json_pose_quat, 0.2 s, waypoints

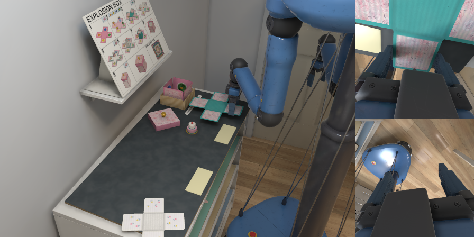R 290 -369 966, 0 0 -100, 0 -100 0, 94. L 362 130 932, 0 0 -100, 60 -80 0, 87. Base. Camera -700 1139 1881, 69 -44 -58, -54 -84 1
{"right": {"position": [0.290, -0.369, 0.966], "rotation": [0.000, 1.000, 0.000, 0.000], "gripper": 0.094}, "left": {"position": [0.362, 0.130, 0.932], "rotation": [0.001, 0.948, 0.317, 0.001], "gripper": 0.087}, "base": [0.000, 0.000, 0.000]}

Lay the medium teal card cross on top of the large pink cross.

{"right": {"position": [0.289, -0.369, 0.966]}, "left": {"position": [0.366, 0.137, 0.981], "rotation": [0.012, 0.948, 0.317, 0.021], "gripper": 0.085}}
